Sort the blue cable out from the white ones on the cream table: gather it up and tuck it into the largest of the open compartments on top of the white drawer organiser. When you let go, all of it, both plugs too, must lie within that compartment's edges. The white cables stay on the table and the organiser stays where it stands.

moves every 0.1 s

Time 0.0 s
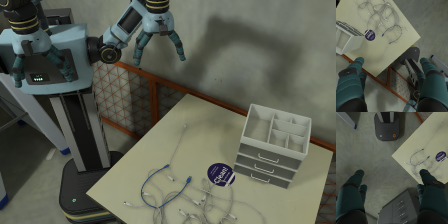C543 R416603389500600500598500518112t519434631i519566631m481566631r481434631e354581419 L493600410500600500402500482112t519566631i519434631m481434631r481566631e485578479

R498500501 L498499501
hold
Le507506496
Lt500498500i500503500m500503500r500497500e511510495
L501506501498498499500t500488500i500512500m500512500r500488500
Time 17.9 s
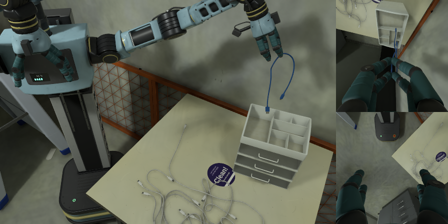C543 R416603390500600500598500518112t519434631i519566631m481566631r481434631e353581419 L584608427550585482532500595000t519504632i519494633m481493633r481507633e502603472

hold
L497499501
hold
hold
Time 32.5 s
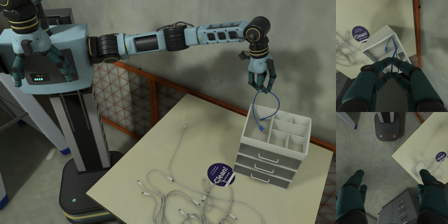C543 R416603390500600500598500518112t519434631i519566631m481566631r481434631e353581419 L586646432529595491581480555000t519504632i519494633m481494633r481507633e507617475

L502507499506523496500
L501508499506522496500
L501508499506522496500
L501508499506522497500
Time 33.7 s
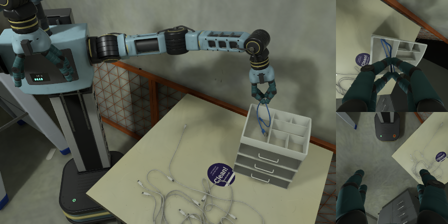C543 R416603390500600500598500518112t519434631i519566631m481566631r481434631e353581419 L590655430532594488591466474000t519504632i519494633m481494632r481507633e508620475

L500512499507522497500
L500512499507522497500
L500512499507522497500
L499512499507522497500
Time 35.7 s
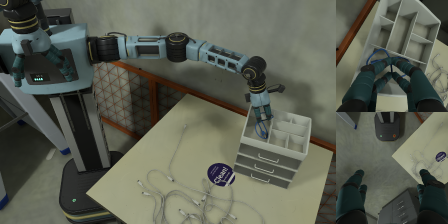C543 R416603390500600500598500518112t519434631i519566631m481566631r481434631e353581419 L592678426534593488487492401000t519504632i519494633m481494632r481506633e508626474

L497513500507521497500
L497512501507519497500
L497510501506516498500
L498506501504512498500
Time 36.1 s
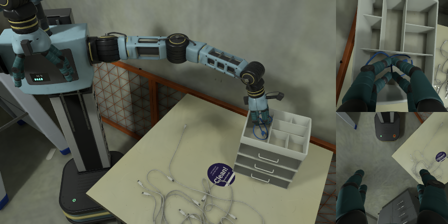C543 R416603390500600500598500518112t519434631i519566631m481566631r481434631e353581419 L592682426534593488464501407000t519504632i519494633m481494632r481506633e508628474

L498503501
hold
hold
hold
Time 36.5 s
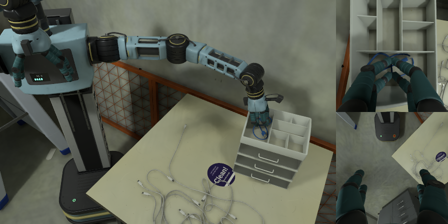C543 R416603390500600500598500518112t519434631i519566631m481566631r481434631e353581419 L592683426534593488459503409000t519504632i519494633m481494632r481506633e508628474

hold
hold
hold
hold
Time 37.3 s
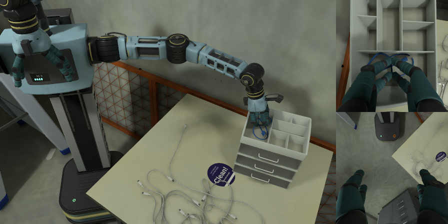C543 R416603390500600500598500518112t519434631i519566631m481566631r481434631e353581419 L592683426534593488459503409000t519504632i519494633m481494632r481506633e508628474

hold
hold
hold
hold
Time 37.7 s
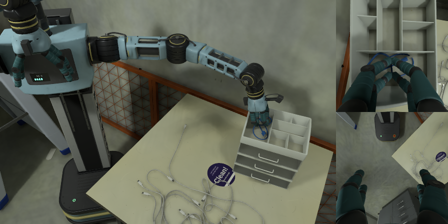C543 R416603390500600500598500518112t519434631i519566631m481566631r481434631e353581419 L592683426534593488459503409000t519504632i519494633m481494632r481506633e508628474

hold
hold
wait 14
Lt500489494i500519490m500516491r500483491
Lt500499497i500507495m500505495r500494495
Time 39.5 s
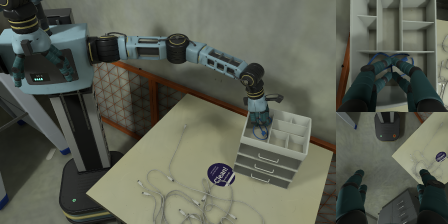C543 R416603390500600500598500518112t519434631i519566631m481566631r481434631e353581419 L592683426534593488459503409000t519504632i519494633m481494632r481506632e508628474

Lt500509499i500494498m500493498r500506498
Lt500511500i500490499m500490499r500510499
Li500490500m500490500r500511500
Lt500505500i500493500m500494500r500507500
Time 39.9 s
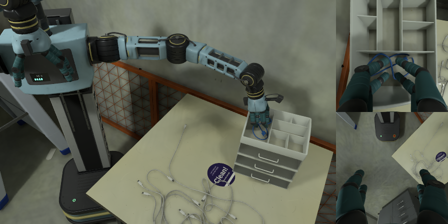C543 R416603390500600500598500518112t519434631i519566631m481566631r481434631e353581419 L592683426534593488459503409013t519515631i519486632m481485631r481515631e508628474

Lr500502500
hold
L497493502
L495485502
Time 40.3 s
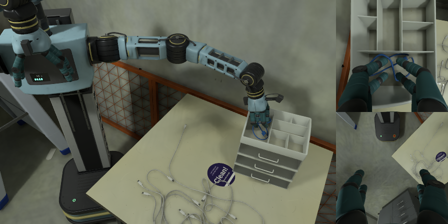C543 R416603390500600500598500518112t519434631i519566631m481566631r481434631e353581419 L592682426534593488459503409016t519516631i519484631m481484631r481516631e508628474

L494476503
L493471503t500502500i500498500m500499500r500502500
L493465503t500512500i500488500m500488500r500512500
L493460503
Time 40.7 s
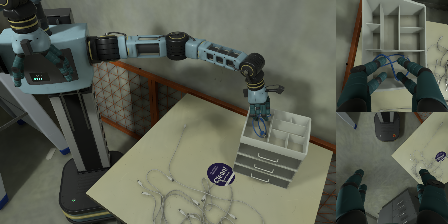C543 R416603390500600500598500518112t519434631i519566631m481566631r481434631e353581419 L590672426534593487459503409028t519522631i519479631m481479631r481521631e508627477

L494453503
L494448503
L494452502
L495461502
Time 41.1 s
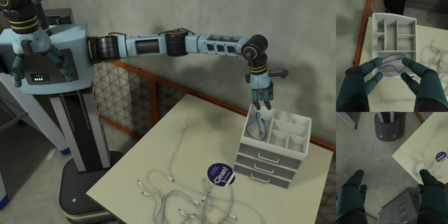C543 R416603390500600500598500518112t519434631i519566631m481566631r481434631e353581419 L589656427534593487459502409040t519528631i519472631m481472631r481528631e508623476

L496474501501500500500e497486490
L497486501
hold
hold
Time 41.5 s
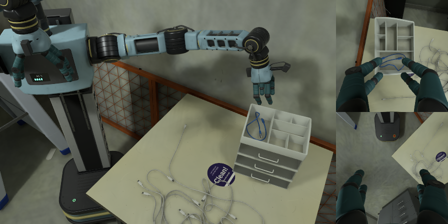C543 R416603390500600500598500518112t519434631i519566631m481566631r481434631e353581419 L589651427534593488459503409040t519528631i519472631m481472631r481528631e507620474

hold
hold
hold
hold
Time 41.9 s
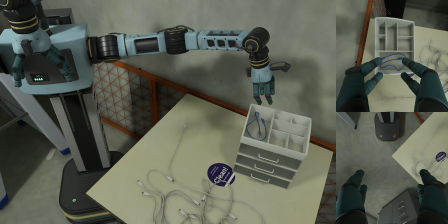C543 R416603390500600500598500518112t519434631i519566631m481566631r481434631e353581419 L589651427534593488459503409040t519528631i519472631m481472631r481528631e507620474

hold
hold
hold
hold
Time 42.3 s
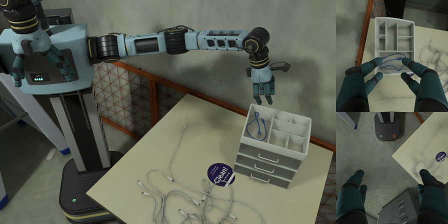C543 R416603390500600500598500518112t519434631i519566631m481566631r481434631e353581419 L589651427534593488459503409040t519528631i519472631m481472631r481528631e507620474

hold
hold
hold
hold
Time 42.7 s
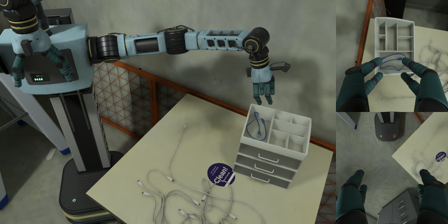C543 R416603390500600500598500518112t519434631i519566631m481566631r481434631e353581419 L589651427534593488459503409040t519528631i519472631m481472631r481528631e507620474

hold
hold
hold
hold
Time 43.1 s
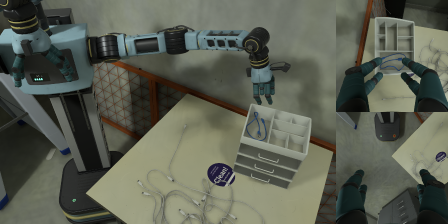C543 R416603390500600500598500518112t519434631i519566631m481566631r481434631e353581419 L589651427534593488459503409040t519528631i519472631m481472631r481528631e507620474

hold
hold
hold
hold
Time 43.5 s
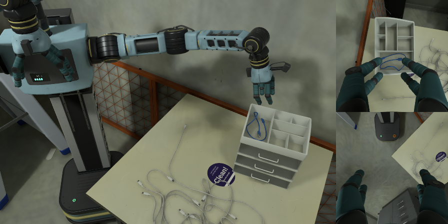C543 R416603390500600500598500518112t519434631i519566631m481566631r481434631e353581419 L589651427534593488459503409040t519528631i519472631m481472631r481528631e507620474

hold
hold
hold
hold
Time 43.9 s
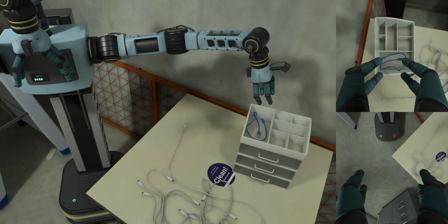C543 R416603390500600500598500518112t519434631i519566631m481566631r481434631e353581419 L589651427534593488459503409040t519528631i519472631m481472631r481528631e507620474

hold
hold
hold
hold
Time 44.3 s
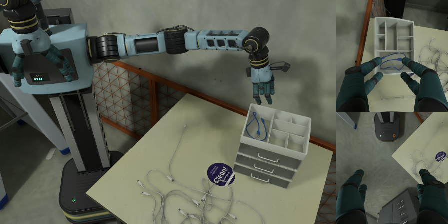C543 R416603390500600500598500518112t519434631i519566631m481566631r481434631e353581419 L589651427534593488459503409040t519528631i519472631m481472631r481528631e507620474

hold
hold
hold
hold
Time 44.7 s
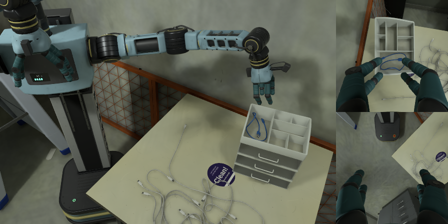C543 R416603390500600500598500518112t519434631i519566631m481566631r481434631e353581419 L589651427534593488459503409040t519528631i519472631m481472631r481528631e507620474

hold
hold
hold
hold
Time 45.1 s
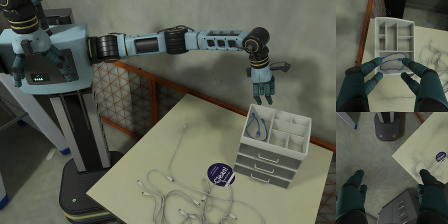C543 R416603390500600500598500518112t519434631i519566631m481566631r481434631e353581419 L589651427534593488459503409040t519528631i519472631m481472631r481528631e507620474

hold
hold
hold
hold
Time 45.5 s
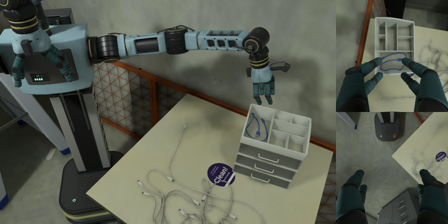C543 R416603390500600500598500518112t519434631i519566631m481566631r481434631e353581419 L589651427534593488459503409040t519528631i519472631m481472631r481528631e507620474

hold
hold
hold
hold
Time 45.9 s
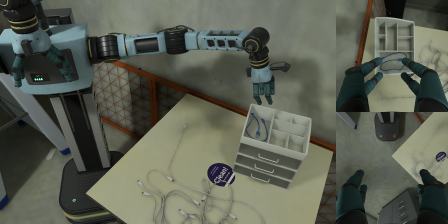C543 R416603390500600500598500518112t519434631i519566631m481566631r481434631e353581419 L589651427534593488459503409040t519528631i519472631m481472631r481528631e507620474

hold
hold
hold
hold
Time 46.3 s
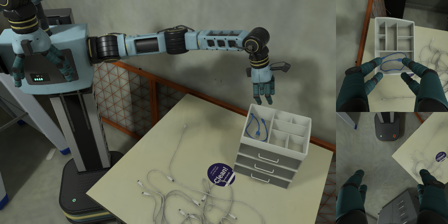C543 R416603390500600500598500518112t519434631i519566631m481566631r481434631e353581419 L589651427534593488459503409040t519528631i519472631m481472631r481528631e507620474

hold
hold
hold
hold
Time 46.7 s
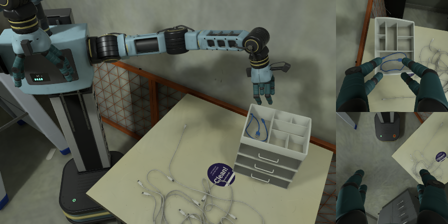C543 R416603390500600500598500518112t519434631i519566631m481566631r481434631e353581419 L589651427534593488459503409040t519528631i519472631m481472631r481528631e507620474

hold
hold
hold
hold
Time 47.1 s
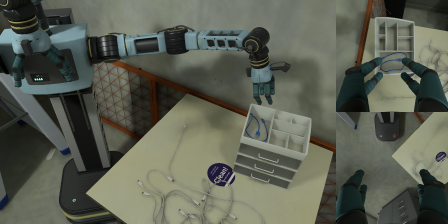C543 R416603390500600500598500518112t519434631i519566631m481566631r481434631e353581419 L589651427534593488459503409040t519528631i519472631m481472631r481528631e507620474

hold
hold
hold
hold
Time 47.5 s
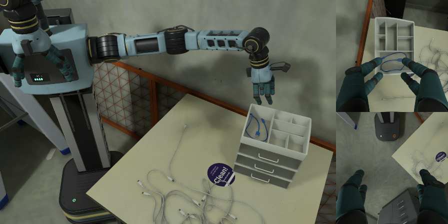C543 R416603390500600500598500518112t519434631i519566631m481566631r481434631e353581419 L589651427534593488459503409040t519528631i519472631m481472631r481528631e507620474

hold
hold
hold
hold
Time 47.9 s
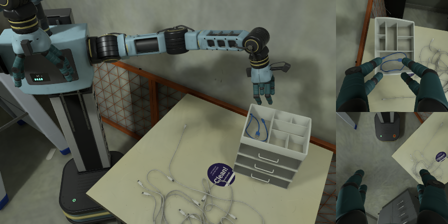C543 R416603390500600500598500518112t519434631i519566631m481566631r481434631e353581419 L589651427534593488459503409040t519528631i519472631m481472631r481528631e507620474

hold
hold
hold
hold
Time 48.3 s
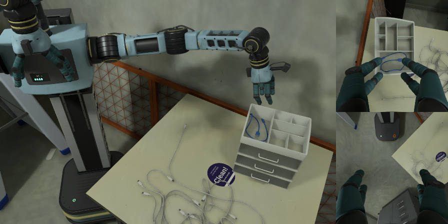C543 R416603390500600500598500518112t519434631i519566631m481566631r481434631e353581419 L589651427534593488459503409040t519528631i519472631m481472631r481528631e507620474

hold
hold
hold
hold
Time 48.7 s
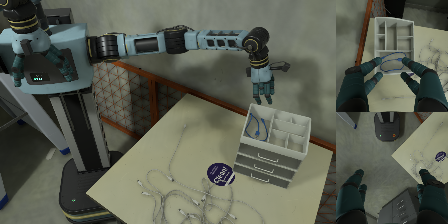C543 R416603390500600500598500518112t519434631i519566631m481566631r481434631e353581419 L589651427534593488459503409040t519528631i519472631m481472631r481528631e507620474

done
